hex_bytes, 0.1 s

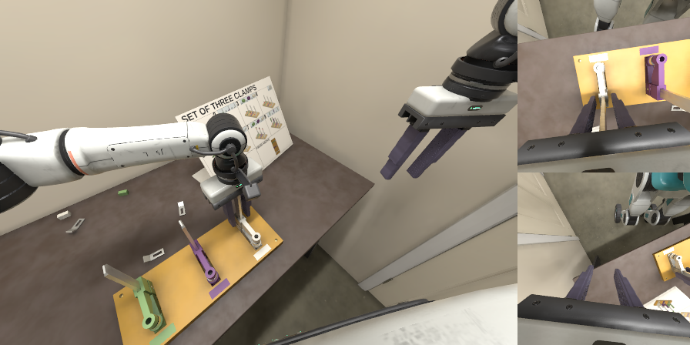R 301 268 264, 0 100 0, -100 0 -8, 50. L -53 434 254, 1 100 -1, -77 0 -64, 37. Base. Camera 1336, 0 72 70, 100 0 0

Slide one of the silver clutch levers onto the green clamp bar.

8008008008008008009C97F37FC7C7800800800B6B800800800
